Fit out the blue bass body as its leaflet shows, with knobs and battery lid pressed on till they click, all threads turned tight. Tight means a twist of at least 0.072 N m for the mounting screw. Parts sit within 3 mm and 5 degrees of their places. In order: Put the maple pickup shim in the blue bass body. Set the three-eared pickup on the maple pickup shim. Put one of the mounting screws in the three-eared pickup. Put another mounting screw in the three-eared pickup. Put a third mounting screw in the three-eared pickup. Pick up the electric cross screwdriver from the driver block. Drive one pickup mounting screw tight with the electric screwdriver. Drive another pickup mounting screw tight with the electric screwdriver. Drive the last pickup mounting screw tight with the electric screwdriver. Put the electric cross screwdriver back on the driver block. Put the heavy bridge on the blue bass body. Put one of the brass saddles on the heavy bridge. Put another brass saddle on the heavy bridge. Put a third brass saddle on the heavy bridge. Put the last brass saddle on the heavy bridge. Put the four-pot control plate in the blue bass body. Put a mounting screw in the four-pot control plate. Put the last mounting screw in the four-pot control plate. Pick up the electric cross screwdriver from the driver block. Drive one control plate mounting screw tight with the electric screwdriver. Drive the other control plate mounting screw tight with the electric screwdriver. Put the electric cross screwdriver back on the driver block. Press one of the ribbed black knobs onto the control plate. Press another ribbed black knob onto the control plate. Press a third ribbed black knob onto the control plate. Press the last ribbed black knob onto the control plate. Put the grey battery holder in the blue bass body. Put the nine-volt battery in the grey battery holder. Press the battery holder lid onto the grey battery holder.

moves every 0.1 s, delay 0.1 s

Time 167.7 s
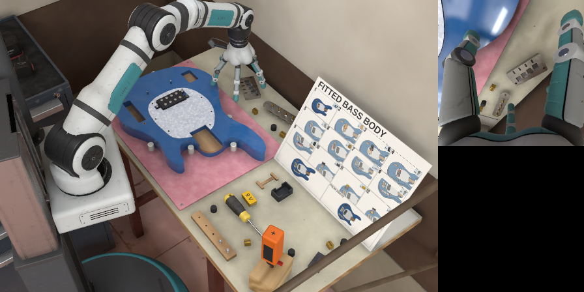C548 R507820618500600500598500522158t500411647i609464633m552572647r448572647l388463630e451713544

Rt500517504m492489503r509488504
Rt500524506m488483506r512483506
Rt500523504m488483504r512483504
Rt500516502m488484503r512484503
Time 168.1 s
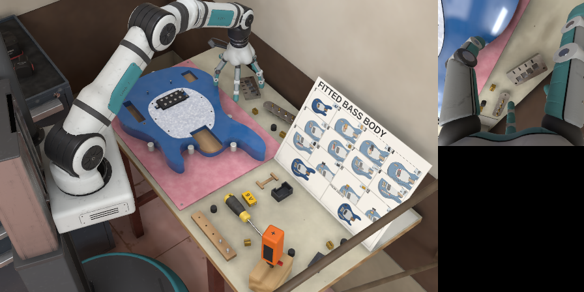C548 R507820618500600500598500522131t500430652i612464631m544561651r456561651l389464631e451713544

Rt500509500m492489501r508488501
Rt500508499m493491500r507490500
Rt500507498m495493499r505493499
Rt500510496m496495498r504495498
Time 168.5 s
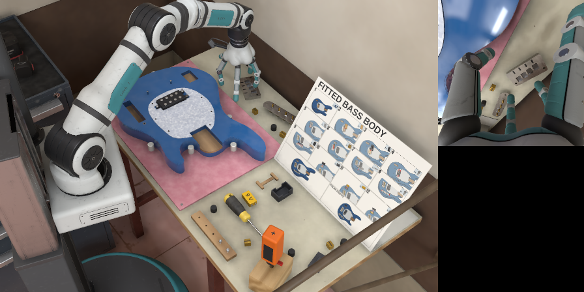C548 R507820618500600500598500522095t500446651i611464631m533545652r467545652l389464631e451713544

Rt500511495m497495498r503495498
Rm497495498r503495498
Rm496495497r504495497
Rm496495497r504495497
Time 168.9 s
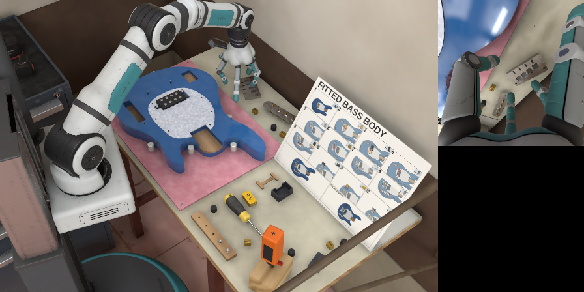C548 R507820618500600500598500522077t500457647i611464631m529539649r472538649l389464631e451713544

Rm497496497
hold
R500499498
R500498497
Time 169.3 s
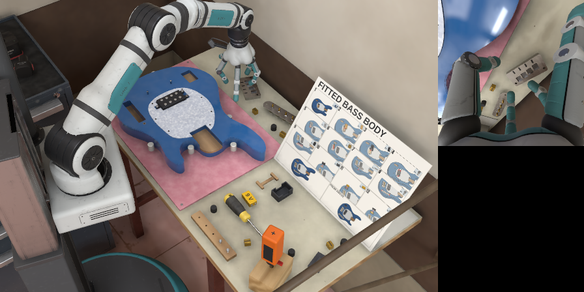C548 R507820617500600500598500522071t500457646i611464631m525535646r474535647l389464631e451713544

hold
hold
hold
R506502504
R514505509
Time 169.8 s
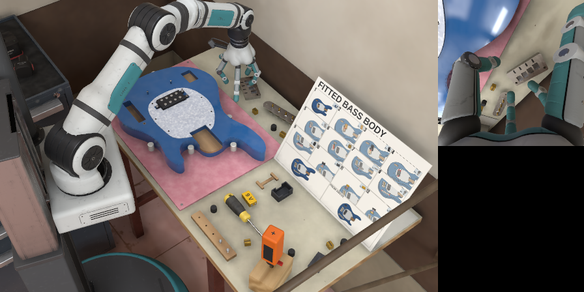C548 R507820617500600500598500522071t500457646i611464631m525535646r474535647l389464631e452714544

R520509513
R522511515
R516513511
R507512504
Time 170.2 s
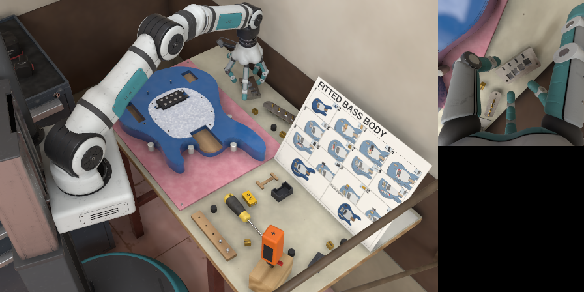C548 R516824624499600500598501522071t500457646i612464631m525535646r474535647l389464631e457729548

R501506500
hold
R500498499
hold
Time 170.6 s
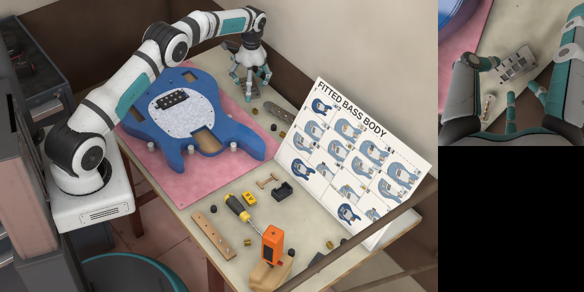C548 R517827624500600500598500522071t500457646i612464631m525535646r474535647l389464631e457731549

hold
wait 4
R499509499
R499518499
R499520499
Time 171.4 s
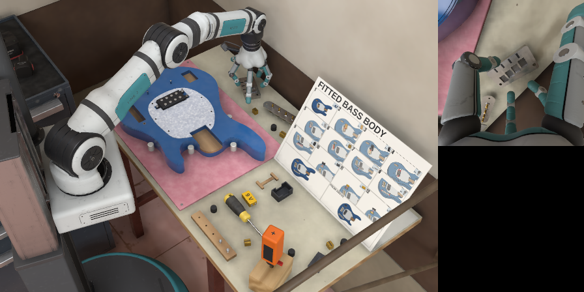C548 R517833624499600500598501522071t500457646i612464631m525535646r474535647l389464631e457733549

R500514499
R499507498
hold
hold
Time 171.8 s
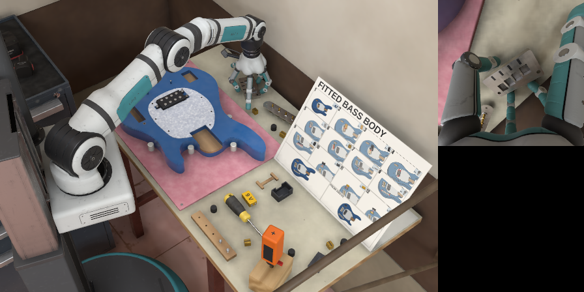C548 R517836624500600500598500522071t500457646i612464631m525535646r474535647l389464631e458735550

R500499499t500501500m499499500r502498499
Rt500505500m498496500r503495499
Rr503496500
Rt500505500m498496500r503496500
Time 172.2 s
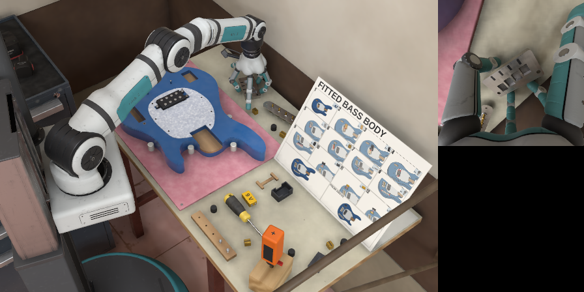C548 R517836624500600500598500522065t500461646i612464631m524533646r476533646l389464631e458736550

Rt500505500m500501500r499501500
Rt500505500m500501500r499501500
Rt500505498i501499499m497496498r503495498l498500498
Rt500514494i498500501m491487495r510486495l501500501
Rt500523489i495501504m486479491r515479490l504501503
Rt500525488i494502505m486479491r515479490l506502505
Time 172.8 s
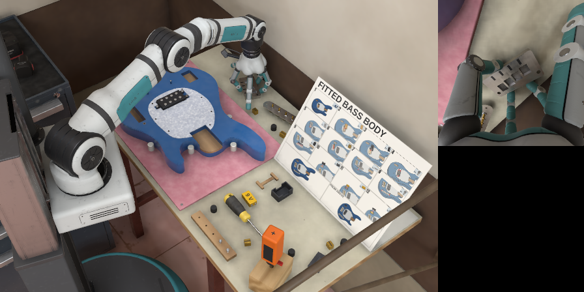C548 R517836624500600500598500522059t500464646i610464632m522532646r478531646l390464632e458736550

Ri494502505r513479490l507502505
Rt500526488i494502505m489480492l506502505
Ri494502505r510479491l506502504
Rt500526487i494502504l506502504
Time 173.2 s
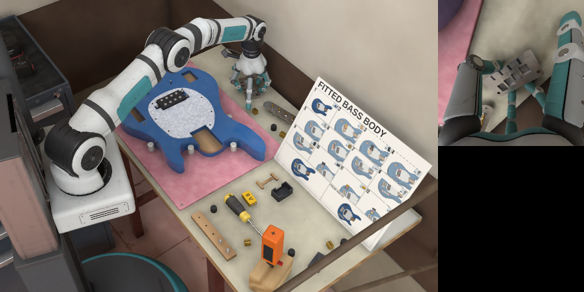C548 R517836624499600500598501522056t500465646i603466637m520531646r481530646l397467638e458736550

hold
R499496499m491480491l505502503
R499485499i496501502m491479491r509479491
R497472498i495502503m492479491l504501502
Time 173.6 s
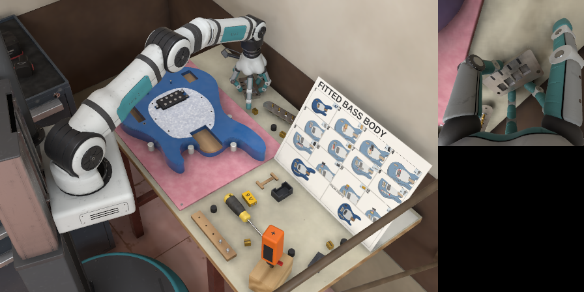C548 R517834624499600500598501522056t500465646i597468641m520530646r481530646l405469642e458735550

R488460497500504499500
R476455496500510500500i496502502r508478491l503501501
R462463495500516500500
R451477493500520500500i498501501m492479491l503501501
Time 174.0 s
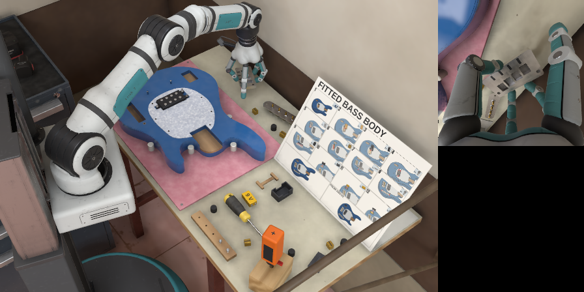C548 R508818623500600500600500508056t500464646i592470644m520530646r480530646l408470644e451717546

R445487492500522500500i497501501r508478491l503501501
R445491492500522501500
R445493492500523501500m493478491r507478491
R445494493500523500500
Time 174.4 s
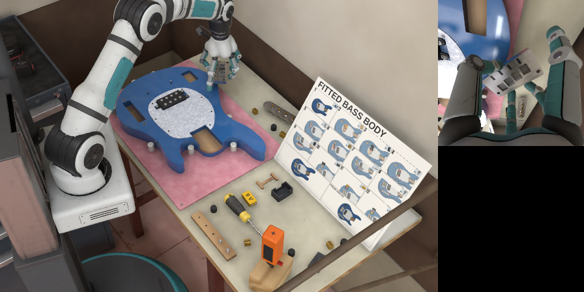C548 R484814620500600500596500474056t500464646i589471645m520530646r480530646l411471645e439702543

R444493493500523500500
R444493492500523501500
R444494492500523501500
R445494492500523501500m494478491r506477491
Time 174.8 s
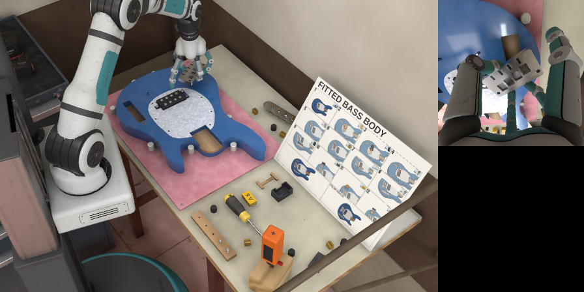C548 R459813618501600500582500442056t500464646i589471645m520530646r480530646l411471645e427692539

R446495492500522501500
R450498493500521500500
R463503494500516500500
R478506496500509501500
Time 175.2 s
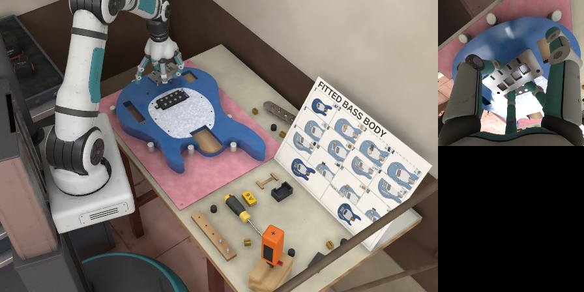C548 R439812616501600500562499422056t500464646i589471645m520529646r480529646l411471645e418688537

R490504498500504501500m495478492r505478492
hold
hold
hold
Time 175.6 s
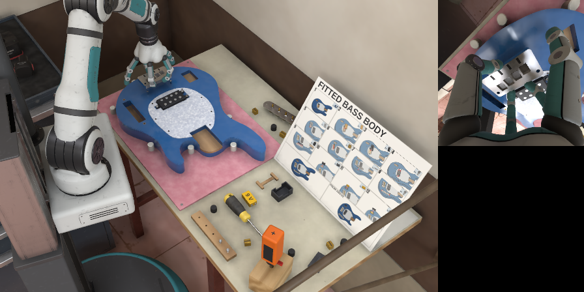C548 R436814615500600500558500418056t500464646i589471645m521529646r480529646l411471645e417688537

hold
hold
Rm496478492r504478492
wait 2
R501504498
R502510498
R501511498
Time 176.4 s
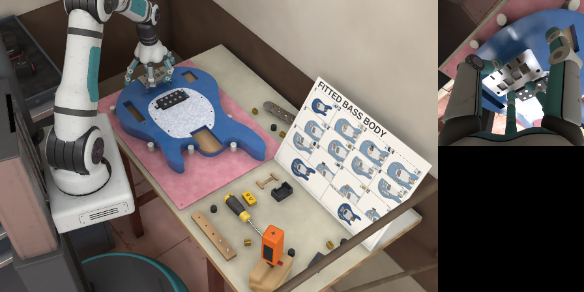C548 R436817615500600500558500418056t500464646i589471645m521529646r480529646l411471645e417689538

R501508498m497478492r503478492
R500506498
R500505498
R499505499
